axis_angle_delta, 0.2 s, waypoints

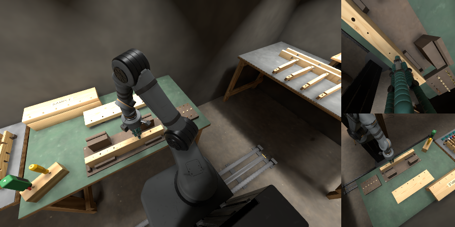R 471 110 123, -1 0 -100, 100 0 -1, 20. Base. Camera 8 133 865, 55 -30 -78, -48 -88 0

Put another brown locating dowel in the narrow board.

position: 0.0 -1.4 2.2
